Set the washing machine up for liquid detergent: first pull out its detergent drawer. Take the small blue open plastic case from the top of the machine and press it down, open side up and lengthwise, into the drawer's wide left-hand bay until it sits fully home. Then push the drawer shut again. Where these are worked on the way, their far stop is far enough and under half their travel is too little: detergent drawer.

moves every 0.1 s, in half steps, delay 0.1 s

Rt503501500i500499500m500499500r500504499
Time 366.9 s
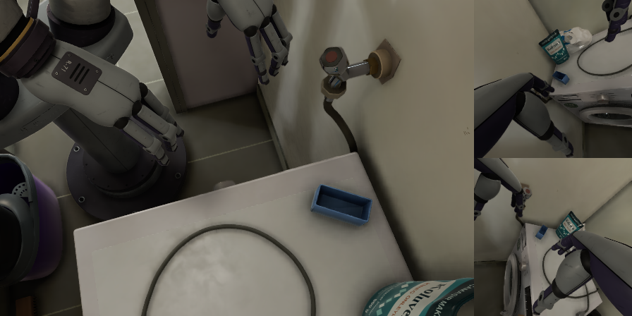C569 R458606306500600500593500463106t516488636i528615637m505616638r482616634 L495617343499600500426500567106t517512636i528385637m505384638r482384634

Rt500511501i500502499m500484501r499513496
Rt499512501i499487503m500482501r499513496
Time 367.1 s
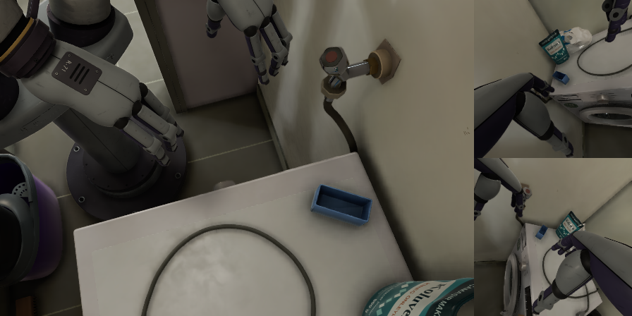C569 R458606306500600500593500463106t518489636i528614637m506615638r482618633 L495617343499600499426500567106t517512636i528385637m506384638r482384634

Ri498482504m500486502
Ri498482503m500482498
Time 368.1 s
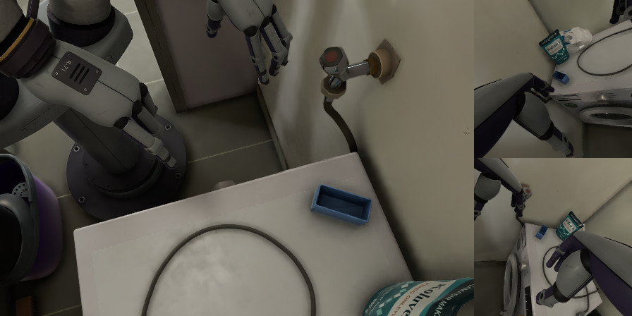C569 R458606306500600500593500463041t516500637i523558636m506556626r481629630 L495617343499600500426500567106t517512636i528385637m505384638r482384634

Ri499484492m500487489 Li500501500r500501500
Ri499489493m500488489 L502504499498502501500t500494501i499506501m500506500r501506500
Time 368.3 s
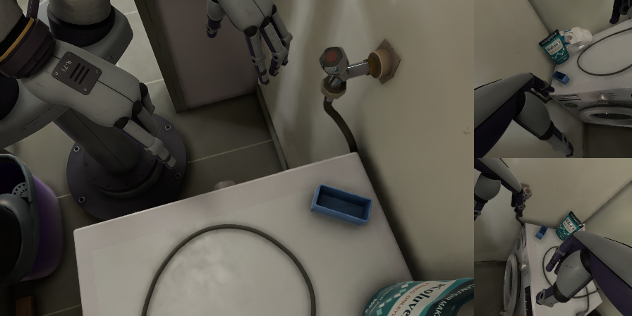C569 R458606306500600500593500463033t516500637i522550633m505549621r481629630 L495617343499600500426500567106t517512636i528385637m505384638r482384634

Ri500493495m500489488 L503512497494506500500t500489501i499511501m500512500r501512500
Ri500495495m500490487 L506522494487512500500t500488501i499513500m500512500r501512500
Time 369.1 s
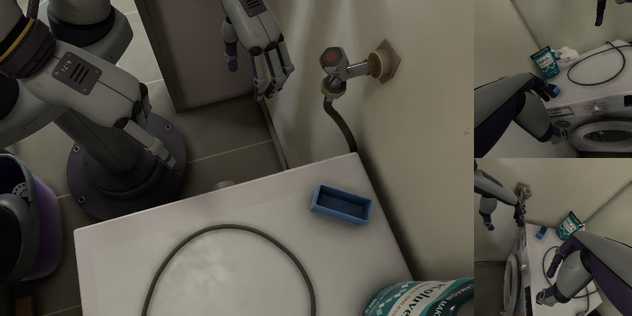C569 R458606306500600500593500463015t516500637i521536620m506527589r481629630 L499631338497597474443519580073t517492637i527404639m505402638r484403634

R520514496i500498495 L518552486469516495500t500495500i500502500m500502500
R535524493501500502500i500498495 L517554486468516493500t501479498i499511499m500506499
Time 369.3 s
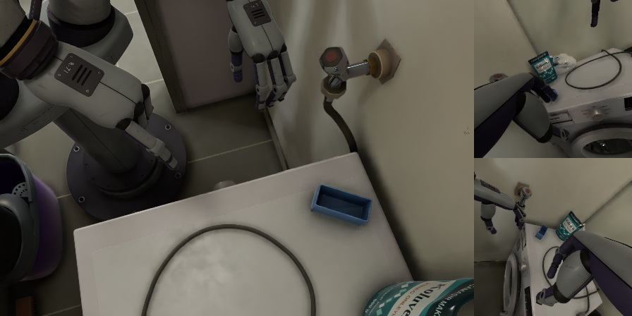C569 R460607306500600500593500463014t516500637i521534616m505527584r481629630 L501638336496592461449532580070t517491637i526405638m506405638r484405634

R547532489i500498495m500500499 L518554486468514492500t500499500i500501500m500502500
R553536487501498502500i500498495 L521554487469512489500t499507500m500499500
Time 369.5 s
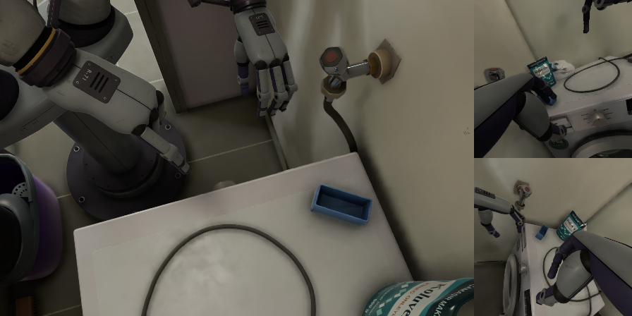C569 R463610305500600500593501463014t516500637i521533613m506528584r481629630 L503642335497589454454540579055t517480637i526411638m506408637r484405634

R553536487i500498495 L521554487468510487500t499512500
R553538487i500498495 L521554487468508485500
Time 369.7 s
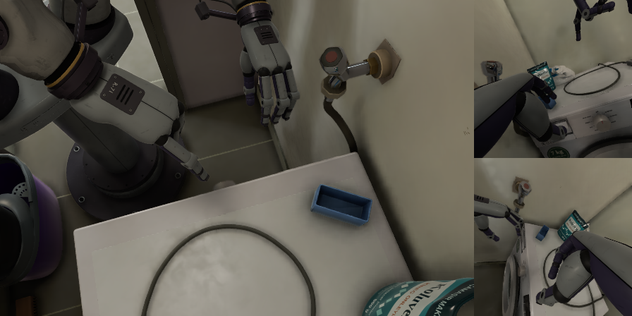C569 R469614303499600501593501464013t516500637i521532610m505528584r481629630 L505647333499583444459551576066t516489637i526407638m506406638r484405634

R551538488i500499495 L519552487468506485500
R553540489i500499495 L521554487467504483500
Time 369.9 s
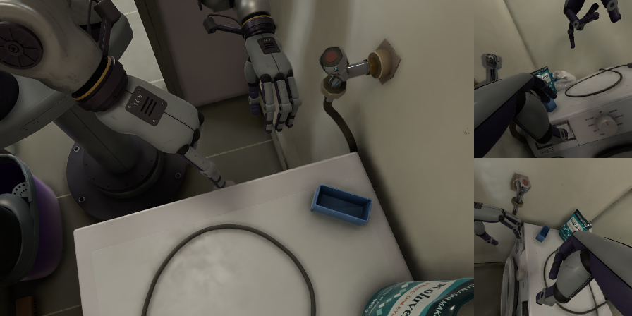C569 R475618302499600501593501464012t516500637i521530607m506528583r481629630 L507653331502575434464562570069t516492637i526406638m505405638r484405634

R551538490500498500500i500499495 L520552485469502483500
R551540488i500499495 L520550485470502485500
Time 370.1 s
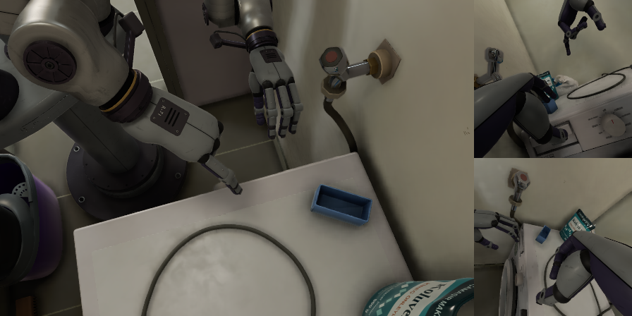C569 R480622301499600501593502464012t516500637i521530604m505528583r481629630 L510659329505567426469572562070t516492637i526406638m506405638r484405634

R551540488499500498500i500500495 L520550485468500485500
R551540490i500500495 L520548485467498483500
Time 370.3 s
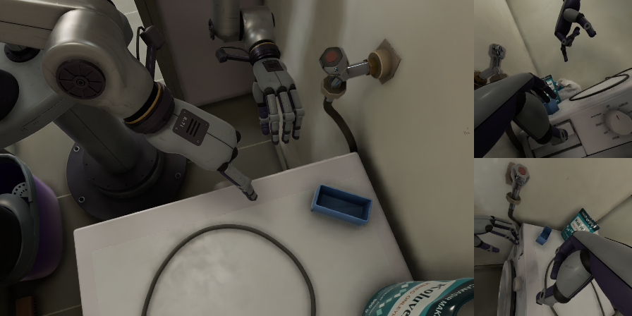C569 R486627299498600501593502464012t516500637i521529600m506528583r481629630 L512664328509557418474580554070t516492637i526406638m505405638r484405634

R549540490i500500495 L519544487469498483500
R549542488499498498500i500500494 L521540487469498483500
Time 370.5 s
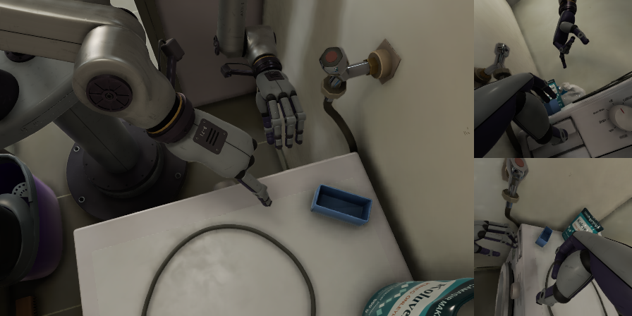C569 R492631298499600500593501464012t516500637i521529597m506528583r481629630 L515668326513546412479588543070t516492637i526406638m505405638r484405634

R547542489i500500495 L523538486469498483500
R547542489499500496500i500500495 L523532486470496485500
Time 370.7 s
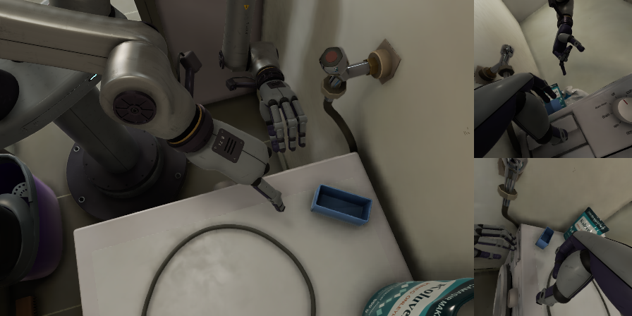C569 R497636297499600500594501465012t516500637i522529593m505528583r481629630 L517672324516534408485594532070t516492637i526406638m505405638r484405634

R547542491i500501495 L527528485468496485500
R547544491499500496500i500501495 L526524483470496487500
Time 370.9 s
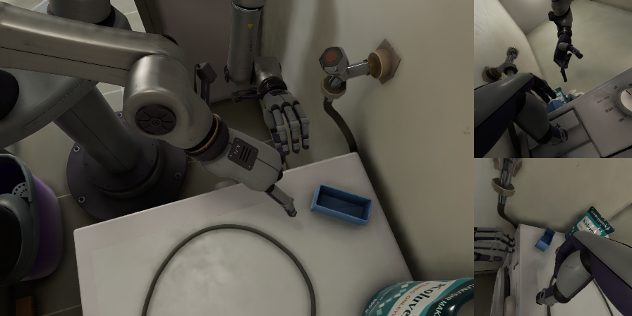C569 R504641296500600500594500465012t516500637i522529589m505528583r481629630 L521676322520519404492598518070t516492637i526406638m506405638r484405634

R546544491499500496500i500501495 L524518484473496488500
R537538492499500496500i500501495 L518510486478498490500
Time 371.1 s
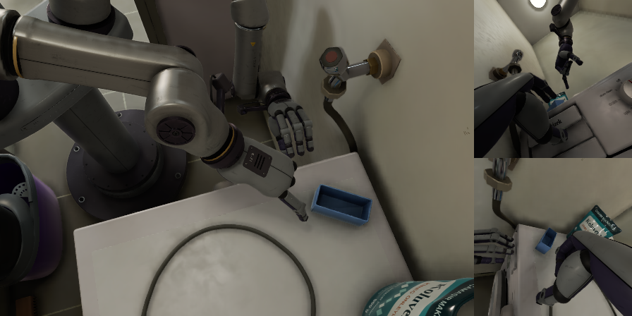C569 R509646295502600500594498465012t516500637i522530586m505528583r481629630 L523677321522508403497600508070t516492637i526406638m505405638r484405634

R527530493499500496500 L511508488485500494500
R516516497 L504502494492500496500
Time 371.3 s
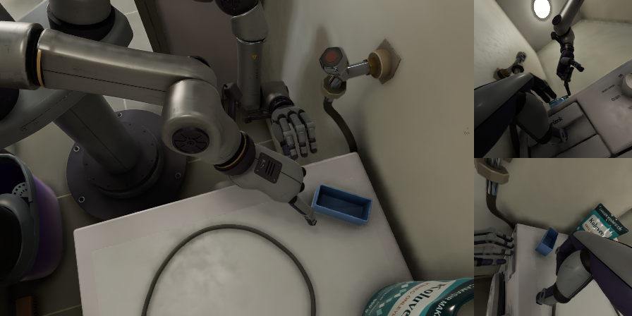C569 R511649294502600499594498465013t516500637i522531584m505528583r481629630 L524678320522503402499600502070t516492637i526406638m506405638r484405634

R508508498 L503502497
hold
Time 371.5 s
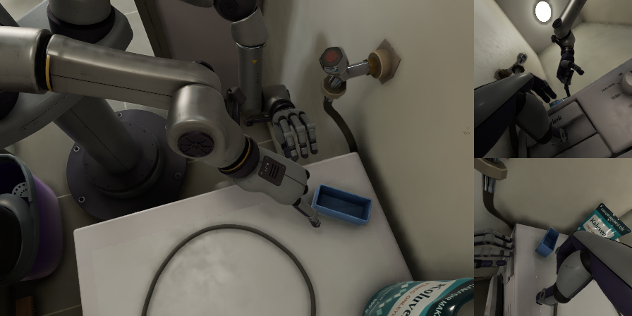C569 R513651294503600499594497465013t516500637i522531583m506528583r481629630 L525678319521500402500600500070t516492637i526406638m505405638r484405634

L500500500500498500500
hold
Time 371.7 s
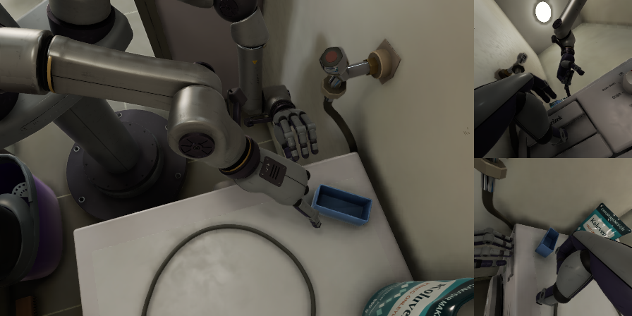C569 R513651294503600499594497465013t516500637i522531583m506528583r481629630 L525678319522500402500600500070t516492637i526406638m506405638r484405634

hold
hold
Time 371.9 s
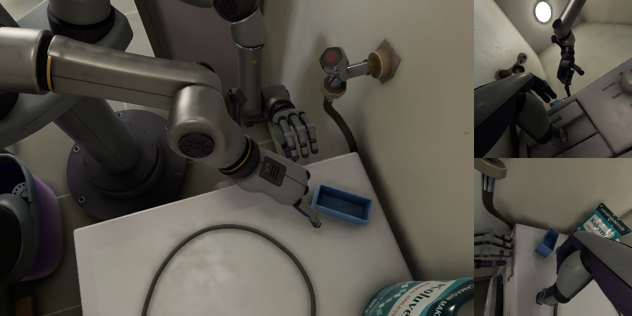C569 R513651294503600499594497465013t516500637i522531583m505528583r481629630 L525678319522500403500600500070t516492637i526406638m505405638r484405634

L501500497
L502500493
L503500489
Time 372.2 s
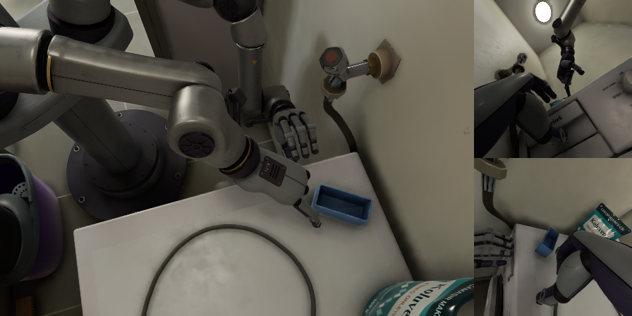C569 R513651294503600499594497465013t516500637i522531583m506528583r481629630 L525678319522500403500600500070t516492637i526406638m505405638r484405634

L503500489
L503500489
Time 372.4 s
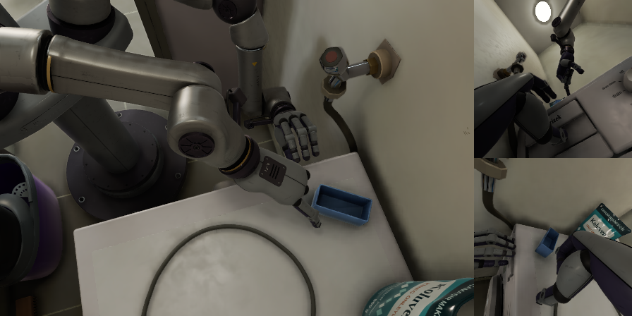C569 R513651294503600499594497465013t516500637i522531583m506528583r481629630 L526678317522500403500600500070t516492637i526406638m505405638r484405634

L503498489
L503498489
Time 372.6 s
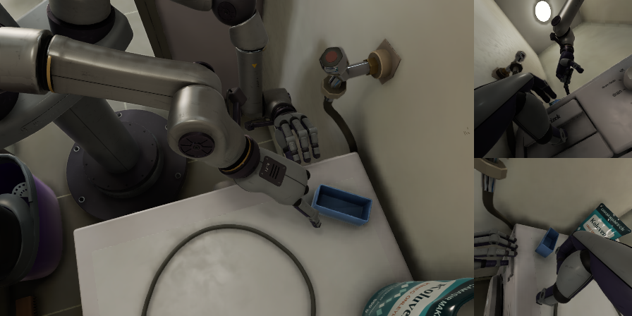C569 R513651294503600499594497465013t516500637i522531583m505528583r481629630 L526678316522500402500600500070t516492637i526406638m505405638r484405634

L503500489
L500500500
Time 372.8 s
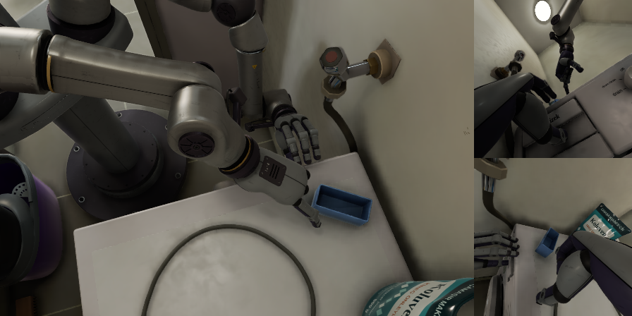C569 R513651294503600499594497465013t516500637i522531583m505528583r481629630 L526678316522500403500600500070t516492637i526406638m506405638r484405634

hold
R500500500
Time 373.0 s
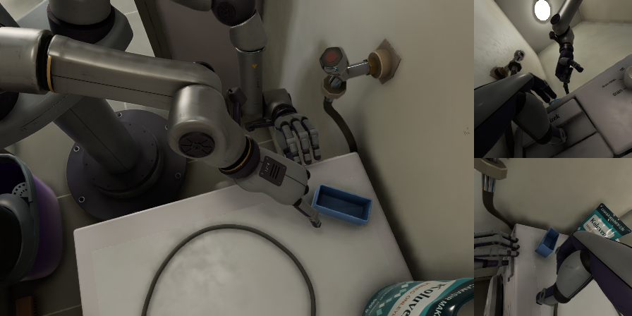C569 R513651294503600499594497465013t516500637i522531583m505528583r481629630 L526678316522501403500600501070t516492637i526406638m506405638r484405634

hold
R500500500
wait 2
L502490499
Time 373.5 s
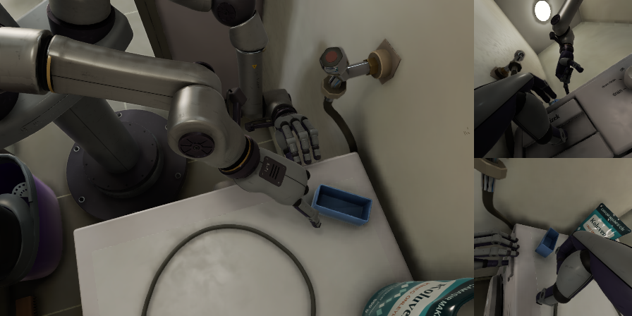C569 R513651294503600499594497465013t516500637i522531583m505528583r481629630 L526678316522500403500600500070t516492637i526406638m505405638r484405634

R501500502 L502478499
R508502512500496500500 L501472497
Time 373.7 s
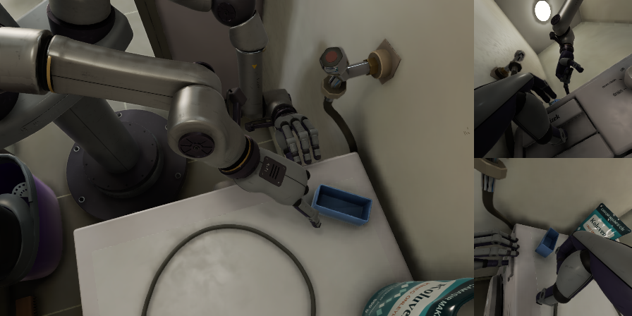C569 R513651294503600499594497465013t516500637i522531583m505528583r481629630 L526677316522500403500600500070t516492637i526406638m506405638r484405634

R516504524499492498500 L501474497
R524506536499488498500 L499476498t501495500
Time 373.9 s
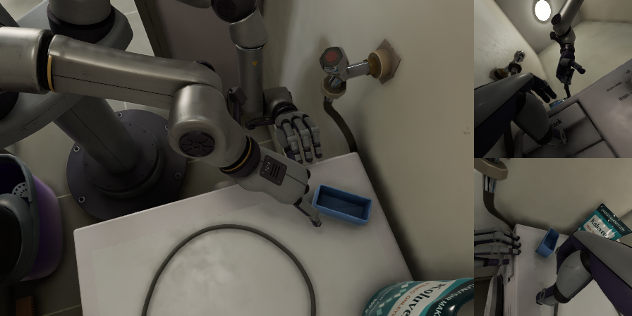C569 R513651295503600499594497466013t516500637i522531583m506528583r481629630 L526674315522501403500600501074t516496636i526406638m505405638r484405634

R526506540499486498500 L500480500t501490501
R522518535500486500500 L499484504497502499500t501486501
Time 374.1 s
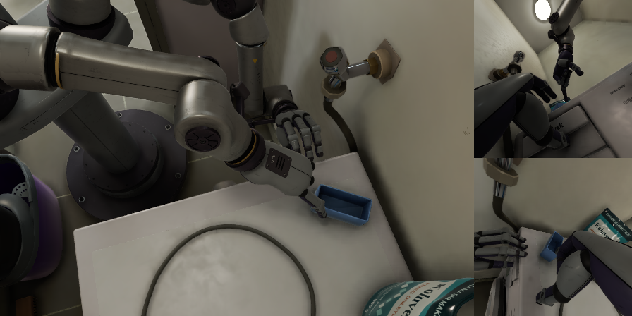C569 R516651298504600499595496470013t516500637i522531583m506528583r481629630 L526673315522501403499600501080t516502636i526406638m506405638r484405634

R517526526500490500500 L497488509t501482501
R511538513501492502500 L495494518t501478500
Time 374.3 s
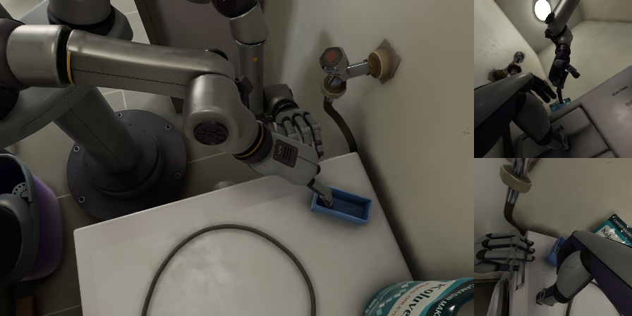C569 R518653302504600499597496476013t516500637i522531583m505528583r481629630 L526672316522501402500600501083t516505636i526406638m505405638r484405634

R503540501501494504500 L491498530t501475500
R494536494502496506500 L489502544502500499500t502473499
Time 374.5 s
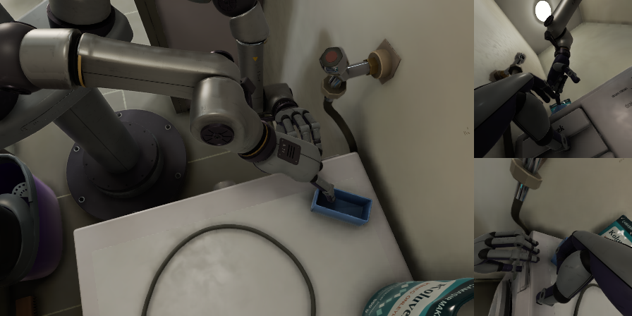C569 R520657304504600499598496479013t516500637i522531583m506528583r481629630 L526672317522500402500600500083t516505636i526406638m506405638r484405634

R489522493502498506500 L484506556503500501500t501473499
R485508492502500506500 L481506565504500501500t502473498
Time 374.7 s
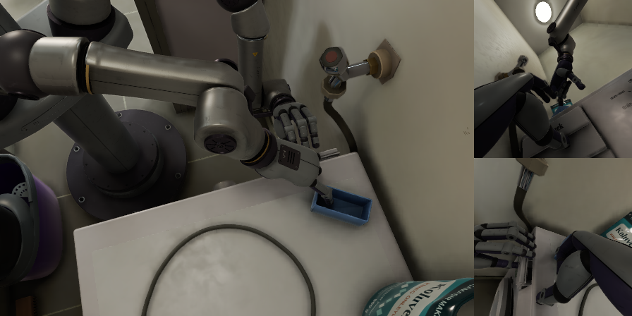C569 R519661304501600500598499480013t516500637i522531583m505528583r481629630 L524673322522501402500600501079t516501636i526406638m505405638r484405634

R481500494502500506500 L479504572504502501500t501474498
R475492500501500510500 L478502574504502501500t501476498
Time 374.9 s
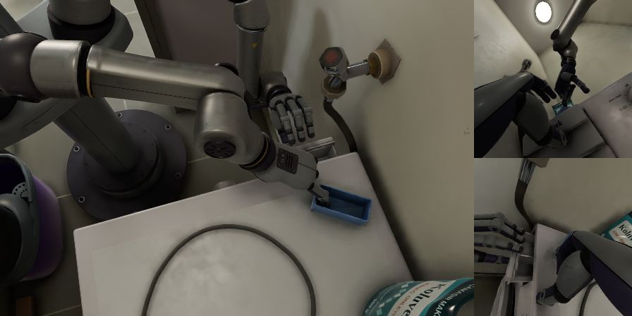C569 R518662303499600501598501480013t516500637i522531583m505528583r481629630 L523674328522502403500600502074t516496636i526406638m506405638r484405634

R471492507502502514500 L479500572504500501500t501477498
R469490514502502514500 L481498565504502501500t502478499
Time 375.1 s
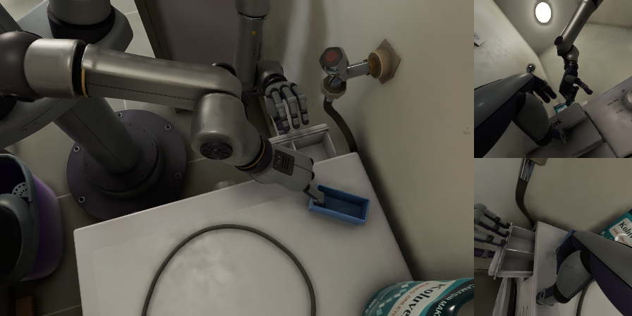C569 R515662303496600501598504480013t516500637i522531583m505528583r481630630 L520675337522504403499600504071t516493636i526406638m505405638r484405634

R467490515502502514500 L483498556503502501500
R466490517503502516500 L487498544503502501500
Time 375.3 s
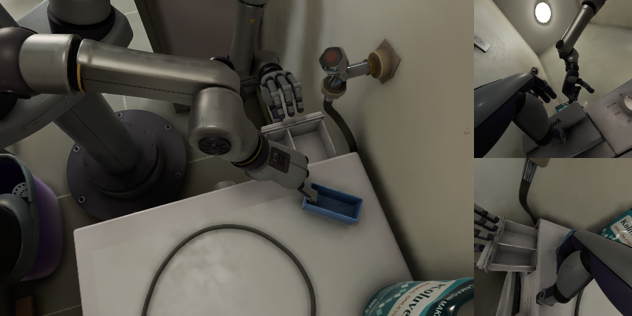C569 R511661304491600502597510480013t516500637i522531583m505528583r481630630 L518675344522506403499600506069t516491636i526406638m505405638r484405634

R466490517505502515500 L492496532
R468490517505502515500 L494496521
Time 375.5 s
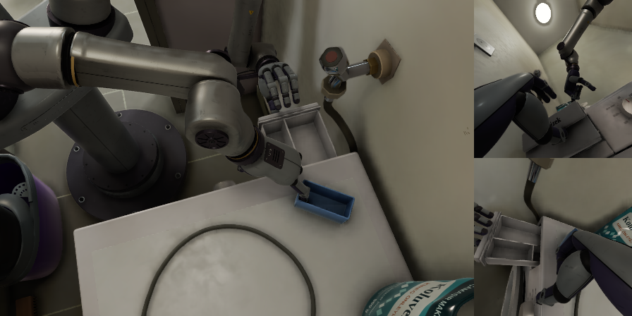C569 R507660306484599504596517479013t516500637i522531583m505528583r481630630 L517675349522507403499600507068t516490636i526406638m505405638r484405634

R467488515502502514500 L495496512
R468490517502502514500 L497506505t501481499
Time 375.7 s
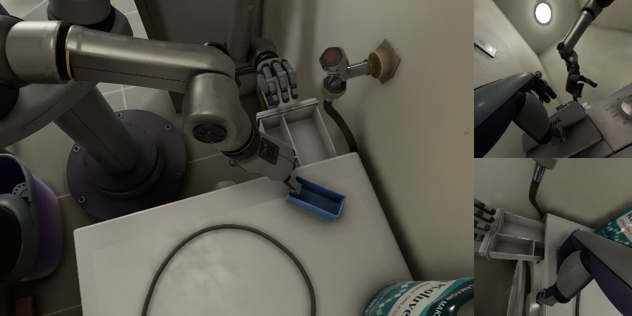C569 R504659308480598505595521478013t516500637i522531583m505528583r481630630 L516675351522507403499600507068t517490637i526406638m506405638r484405634

R468490517503504516500 L498514507
R471492514502502514500 L494512521503500501500
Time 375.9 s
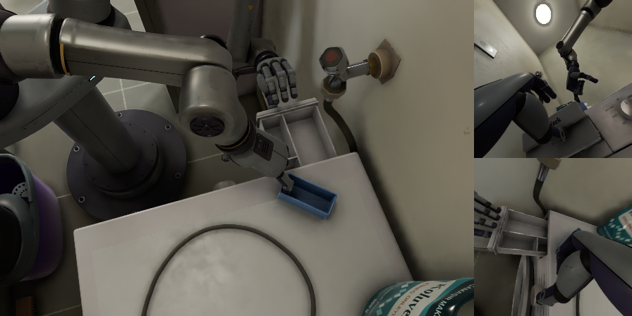C569 R500657310475597506594526478013t516500637i522531583m505528583r481630630 L516676351521506403499600506066t516488637i526406638m505405638r484405634

R477492512501502510500 L490506535505498503500t502488499
R492492509501502504500 L488504546507498502500t502492499
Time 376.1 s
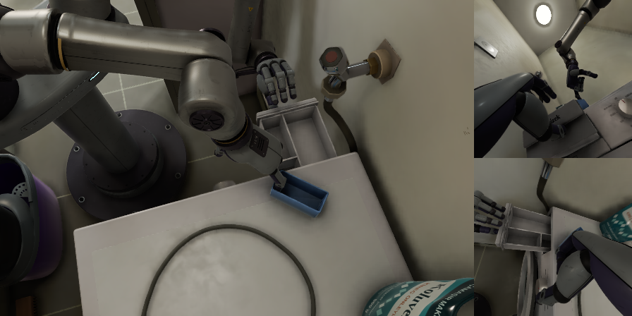C569 R496657311470595508592531477013t516500637i522531583m505528583r481630630 L516677353521506403499600506061t516483637i526406638m506405638r484405634

R509490503499500496500 L485506551509500501500t500510501
R516472499499500490500 L486506542507502502500t499516501
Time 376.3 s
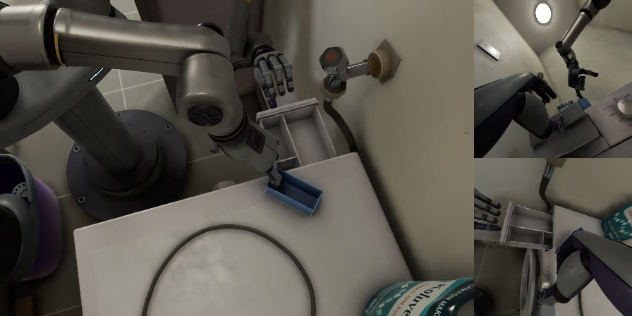C569 R496655312469595508592532477013t516500637i522531583m506528583r481630630 L514678359522509403498600509052t518474636i526406638m505405638r484405634

R513452496499504485500 L491504530t499515500
R512454486505504482500 L496502514
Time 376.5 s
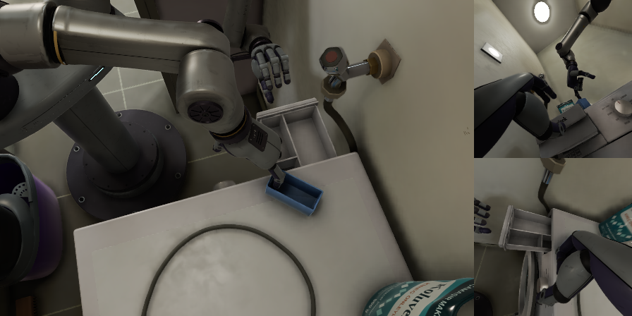C569 R498652312473596508593528476013t516500637i522531583m505528583r481630630 L513678364522512403497599511064t517486637i526406638m505405638r484405634

R513468477512504479500 L499500504
R514486466520504477500
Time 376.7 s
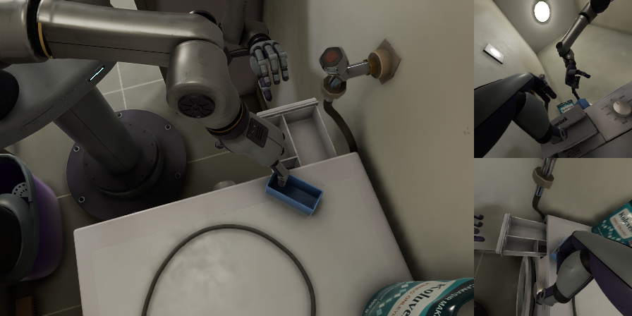C569 R499647310480597511594522475013t516500637i522531583m505527583r481630630 L512678365522512403497599511069t517491637i526406638m505405638r484405634

R514494464523504474500 L500500500
R514496460525504473500
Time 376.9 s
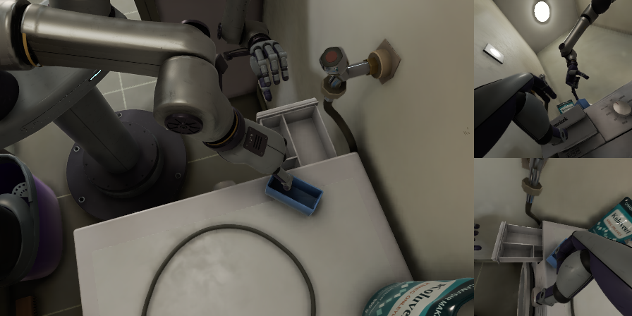C569 R501646308487598516595517475013t516500637i522531583m505528583r481630630 L512678365522512403497599511069t517491636i526406638m506405638r484405634

R512496460525504475500
R512496460525504475500
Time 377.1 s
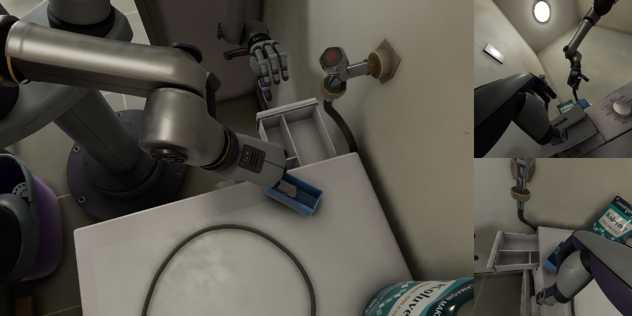C569 R503646304497597525596510475013t516500637i522531583m505527583r481630630 L512678365522512403497599511069t517491636i526406638m506405638r484405634

R513498462525504473500
R515500462525504473500
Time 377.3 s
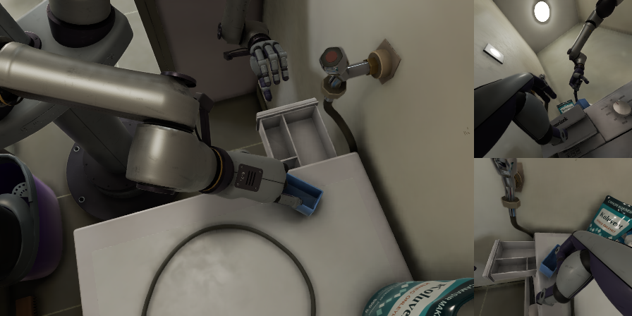C569 R505645299509593536597501474013t516500637i522531583m505527583r481630630 L512678365522512403497599511069t517491636i526406638m506405638r484405634

R514498460525504473500
R512498465522504476500
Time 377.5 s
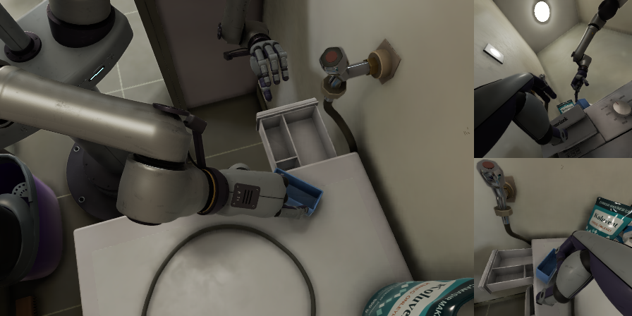C569 R506645296516589543596495473013t516500637i522531583m505527583r481630630 L512678365522512403497599511069t517491636i526406638m506405638r484405634

R510498467520504479500
R510500478516502484500
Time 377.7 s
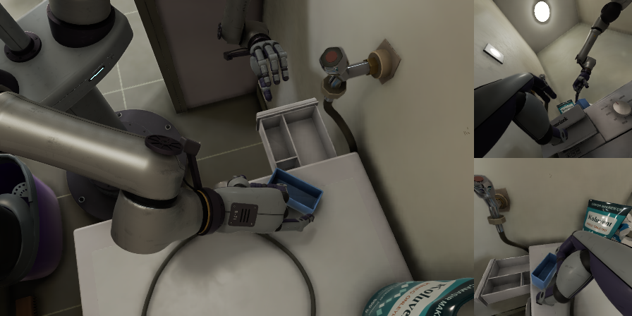C569 R508644292525583549595489471013t516500637i522531583m506527583r481630630 L512678365522512403497599511069t517491636i526406638m505405638r484405634

R506500485510500491500
R502498493506500494500
